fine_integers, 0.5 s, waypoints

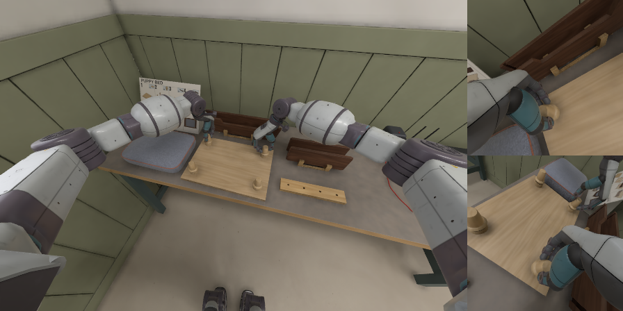R 719 -115 899, -4 -29 -96, 11 95 -29, 28, tips 21 34 152, 34 81 153, 9 84 154. L 788 216 896, -29 6 -96, -95 13 29, 32, tips 23 -32 153, 34 -83 154, 9 -87 155. Base. Head 5 50. Camera 129 7 1526, 64 6 -77, 9 -100 0
71945,-11548,89906,-1800,-30751,4522,2795,2108,3438,15242,3361,8120,15348,853,8426,15383,78829,21598,89634,19278,-22246,-3529,3227,2251,-3228,15327,3375,-8270,15444,921,-8721,15506,0,0,0,858,8719

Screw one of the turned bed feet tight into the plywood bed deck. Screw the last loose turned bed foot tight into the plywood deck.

72080,-11615,89812,-14550,-25921,3976,1292,2437,6757,14016,3119,6642,14880,765,6592,14658,78486,21564,89435,7652,-29237,-4502,1724,2358,-5666,14620,3191,-7169,15125,855,-7320,15002,0,-3,0,873,8717
